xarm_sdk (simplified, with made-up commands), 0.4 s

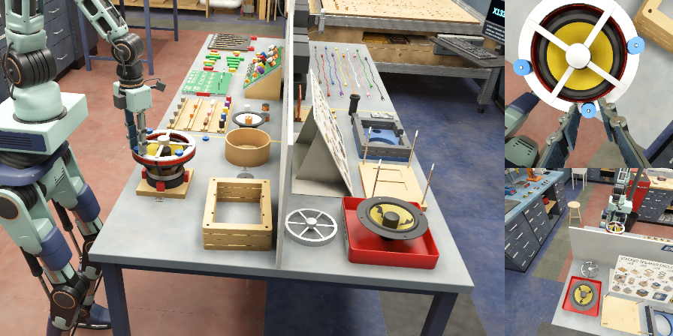R 340 -57 171, 1 0 -100, 78 -63 1, 34. Base. Camera 757 -1196 831, -6 85 -53, 99 10 4
arm.set_servo_cartesian([340.2, -57.4, 171.5, 179.6, -0.1, 51.2])
arm.set_gripper_position(207)
base.move(0.0, 0.0, 0.0)

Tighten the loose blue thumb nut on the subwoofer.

arm.set_servo_cartesian([339.2, -58.4, 171.6, 179.8, 0.3, 106.1])
base.move(0.0, -0.1, 0.0)
